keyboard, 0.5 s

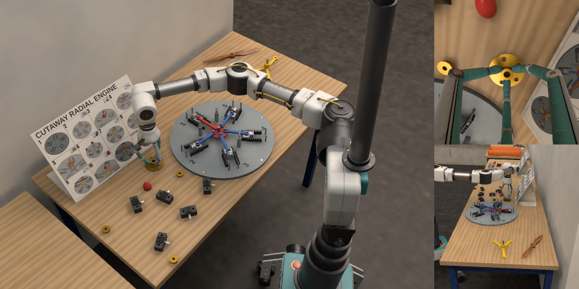R -254 1328 1064, -1 100 0, -60 -1 80, 22, tips 0 -17 199, 15 9 200, -15 9 199. Base. Camera 1346, 0 76 65, 100 1 0

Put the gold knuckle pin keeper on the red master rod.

> r13 x19 thumb 0 10 -4 index -13 -8 -5 middle 13 -8 -6
